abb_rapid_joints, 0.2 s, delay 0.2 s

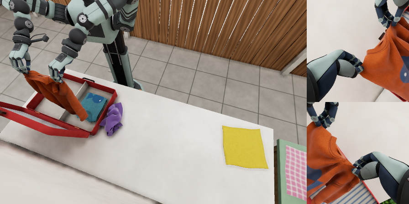R joints 144 35 66 113 59 18 -18, 558 -121 509, 46 5 -89, 88 9 46, 0, tips 14 36 102, 19 49 105, 3 48 105, -10 43 102. L joints 153 21 44 106 25 7 -23, 576 43 510, 43 -18 -89, -82 34 -46, 0, tips 14 -37 102, 17 -50 105, 4 -46 104, -11 -44 102. Torso joints 832. Base. Camera 933 532 1082, -48 -9 -87, -17 99 0
T_ROB_R: MoveAbsJ [144.3,34.8,65.9,112.8,59.5,17.5,-18.3], vmax, fine, tool0;
T_ROB_R: g_MoveTo 0.0;
T_ROB_R: Set_thumb [14.5,36.2,102.0];
T_ROB_R: Set_index [19.1,49.1,105.1];
T_ROB_R: Set_middle [2.7,48.4,105.2];
T_ROB_R: Set_ring [-10.4,43.1,102.2];
T_ROB_L: MoveAbsJ [153.3,21.1,44.0,105.9,25.1,6.8,-23.1], vmax, fine, tool0;
T_ROB_L: g_MoveTo 0.0;
T_ROB_L: Set_thumb [13.6,-37.4,101.9];
T_ROB_L: Set_index [17.4,-49.7,105.3];
T_ROB_L: Set_middle [3.7,-46.4,103.8];
T_ROB_L: Set_ring [-10.7,-43.6,102.4];
Set_torso [832.1];
Set_base [0.0,0.0,0.0];

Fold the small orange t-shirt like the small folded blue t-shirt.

T_ROB_R: MoveAbsJ [144.5,34.7,66.1,112.0,59.4,17.3,-19.0], vmax, fine, tool0;
T_ROB_R: Set_thumb [14.8,51.1,95.1];
T_ROB_R: Set_index [16.9,36.9,99.9];
T_ROB_R: Set_middle [3.4,41.7,102.1];
T_ROB_R: Set_ring [-10.4,43.1,102.1];
T_ROB_L: MoveAbsJ [153.5,21.0,44.0,105.4,25.1,6.7,-23.3], vmax, fine, tool0;
T_ROB_L: Set_thumb [15.5,-52.0,95.0];
T_ROB_L: Set_index [16.5,-36.0,100.1];
T_ROB_L: Set_middle [3.6,-41.8,102.6];
T_ROB_L: Set_ring [-10.7,-42.6,102.4];
